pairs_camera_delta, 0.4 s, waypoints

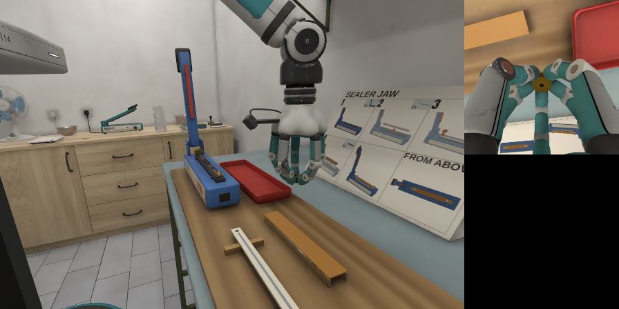R 135 45 474, 3 97 25, 72 -19 66, 19, tips 0 -18 145, 17 -6 145, 10 14 145, -10 14 145, -17 -6 145. Camera 266, -4 -97 -25

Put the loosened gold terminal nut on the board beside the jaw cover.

position x=+6 y=+61 z=+15 rotation rx=+0.9 ry=+25.2 rz=+5.9 grip=-15 thumb thumb_x=+0 thumb_y=+8 thumb_z=-4 index index_x=-13 index_y=+5 index_z=-7 middle middle_x=-7 middle_y=-12 middle_z=-8 ring ring_x=+6 ring_y=-8 ring_z=-5 little little_x=+12 little_y=+3 little_z=-6
